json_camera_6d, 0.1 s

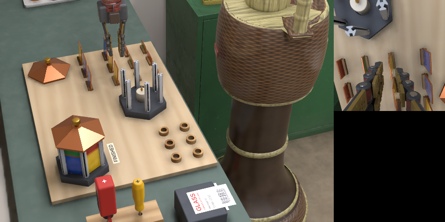R -173 -208 1873, 1 77 64, -98 15 -16, 22. Base. Camera 2111, 0 -76 -65
{"arm": {"position": [-0.173, -0.208, 1.873], "rotation": [0.221, 0.625, -0.749, -0.975, 0.148, -0.164], "gripper": 0.022}, "base": [0.000, 0.000, 0.000]}

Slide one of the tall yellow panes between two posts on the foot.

{"arm": {"position": [-0.181, -0.195, 1.897], "rotation": [0.288, 0.618, -0.731, -0.958, 0.185, -0.222], "gripper": 0.022}, "base": [0.000, 0.000, 0.000]}
